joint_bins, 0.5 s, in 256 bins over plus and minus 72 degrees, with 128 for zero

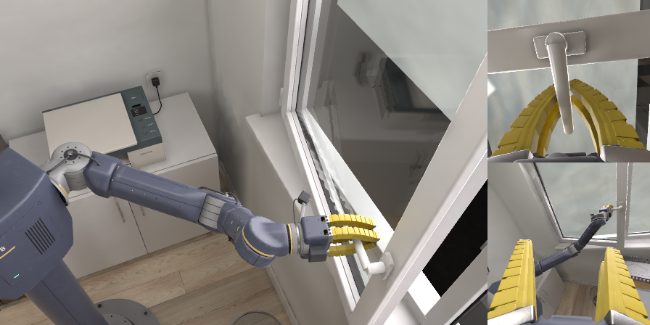R joints 86 38 -16 115 -91 81 12, 425 -129 1577, 17 98 -7, 90 -18 -40, 110. L joints 79 20 -31 78 8 -97 -19, 851 398 1464, 78 63 0, 0 0 -100, 0. Camera 892 -130 2269, -36 51 -78, 82 57 0

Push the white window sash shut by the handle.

128 128 128 128 128 128 128 255 126 128 130 133 129 125 127 83
